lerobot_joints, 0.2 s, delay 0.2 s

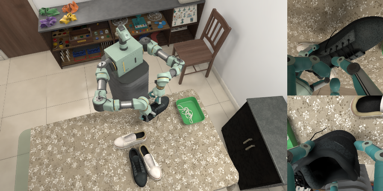R joints 106 39 -103 98 -98 90 -2, 511 -158 246, -1 21 -98, -85 -52 -10, 90, tips 0 -55 147, 45 24 146, -48 24 147. L joints 91 9 -66 88 136 -126 37, 491 -53 323, 1 -23 -97, -4 97 -23, 9, tips 0 0 147, 16 -9 109, -16 -10 109. Torso joints 350. Base. Camera 994 -568 1564, -41 32 -85, 64 77 -1
{"right_j1.pos": 106.0, "right_j2.pos": 39.0, "right_j3.pos": -103.1, "right_j4.pos": 98.5, "right_j5.pos": -98.2, "right_j6.pos": 90.0, "right_j7.pos": -1.9, "right_grip.pos": 64, "right_thumb_x.pos": 0.0, "right_thumb_y.pos": -54.7, "right_thumb_z.pos": 146.7, "right_index_x.pos": 45.1, "right_index_y.pos": 24.5, "right_index_z.pos": 146.4, "right_middle_x.pos": -47.6, "right_middle_y.pos": 24.2, "right_middle_z.pos": 146.9, "left_j1.pos": 91.3, "left_j2.pos": 8.9, "left_j3.pos": -65.8, "left_j4.pos": 87.9, "left_j5.pos": 136.5, "left_j6.pos": -126.1, "left_j7.pos": 36.6, "left_grip.pos": 6, "left_thumb_x.pos": 0.0, "left_thumb_y.pos": -0.2, "left_thumb_z.pos": 146.7, "left_index_x.pos": 16.2, "left_index_y.pos": -9.3, "left_index_z.pos": 108.7, "left_middle_x.pos": -16.0, "left_middle_y.pos": -9.6, "left_middle_z.pos": 108.7, "t1.pos": 349.6, "forward.pos": 0.0, "left.pos": 0.0, "turn_left.pos": 0.0}

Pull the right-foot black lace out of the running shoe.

{"right_j1.pos": 105.9, "right_j2.pos": 39.2, "right_j3.pos": -102.9, "right_j4.pos": 98.4, "right_j5.pos": -97.9, "right_j6.pos": 89.9, "right_j7.pos": -2.1, "right_grip.pos": 53, "right_thumb_x.pos": 0.0, "right_thumb_y.pos": -27.6, "right_thumb_z.pos": 142.7, "right_index_x.pos": 19.9, "right_index_y.pos": 6.7, "right_index_z.pos": 141.3, "right_middle_x.pos": -16.7, "right_middle_y.pos": 0.3, "right_middle_z.pos": 137.8, "left_j1.pos": 91.8, "left_j2.pos": 8.1, "left_j3.pos": -66.9, "left_j4.pos": 87.8, "left_j5.pos": 136.6, "left_j6.pos": -126.1, "left_j7.pos": 37.5, "left_grip.pos": 6, "left_thumb_x.pos": 0.0, "left_thumb_y.pos": -0.1, "left_thumb_z.pos": 146.8, "left_index_x.pos": 15.7, "left_index_y.pos": -9.1, "left_index_z.pos": 109.0, "left_middle_x.pos": -16.1, "left_middle_y.pos": -9.7, "left_middle_z.pos": 108.7, "t1.pos": 349.7, "forward.pos": 0.0, "left.pos": -0.1, "turn_left.pos": 0.0}
